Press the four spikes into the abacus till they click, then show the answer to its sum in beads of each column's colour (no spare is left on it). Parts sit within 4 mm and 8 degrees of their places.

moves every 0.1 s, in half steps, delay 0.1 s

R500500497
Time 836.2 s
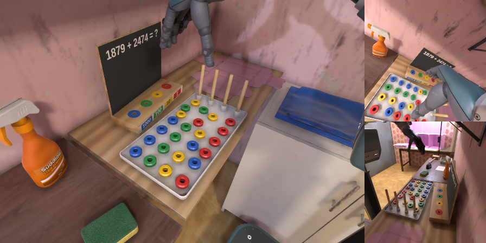C541 R506538352500600500425500566096t515488623i521606624m504606625r487607622l472604602e570492406

hold
Ri501500500r500489501l500498501
Ri502500500m501500500r500458494l502476507
Rm502500500r502436467l506446496
Rm502500500r503448447l507438468
Ri501500500r502476456l504462454
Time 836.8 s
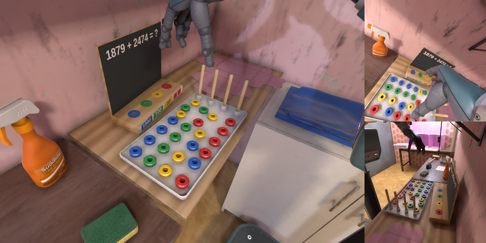C541 R506538352500600500425500566096t515488623i523605624m505606625r488564614l474578609e570492406

Rl502488462
Rl500500484
Ri500498501r500501495l501500494
R504506510500504500500t500506501i500491501m500494500
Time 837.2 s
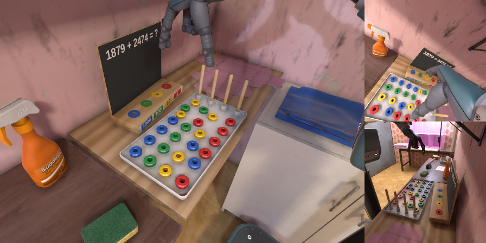C541 R506538352500600500425500566096t515488623i524605624m506606625r490540571l479539562e570492406

R510518529497508500500t500511501i500486501m500488500
R516532556496514498500t500511501i500488500m500488500r500500499
R521542582494520500500t500513500i500490499m500488500
R523546596494526500500t500513500i500489500m500488500
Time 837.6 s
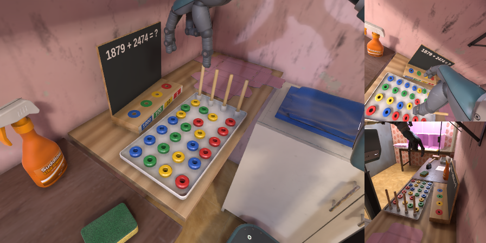C541 R508541358500600498429502570081t515498624i524592626m506596625r490540566l479539559e574494410

R525546599493528498500t500513500i500488500m500488500
R527544597494530497500t500513500i500487500m500488500
R528542599494532497500t500511500i500488500m500488500
R530540600496532496500t500510500i500495500m500488500
